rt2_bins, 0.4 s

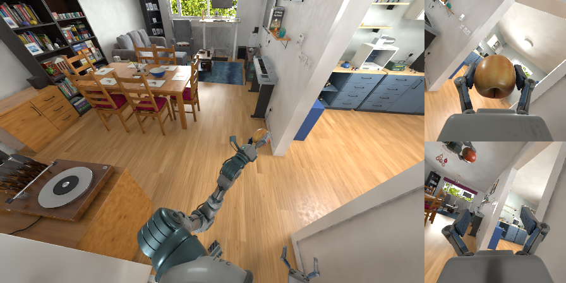R 372 -144 187, 66 48 58, 28 -87 40, 96. L 561 232 477, 95 0 30, -22 -71 67, 72. Base. Head 45 46. Camera 59 58 927, 50 49 -72, 70 -71 0

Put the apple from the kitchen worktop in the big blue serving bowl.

0 129 126 127 128 128 128 0 129 125 128 128 128 128 90 171 161 129 128 128
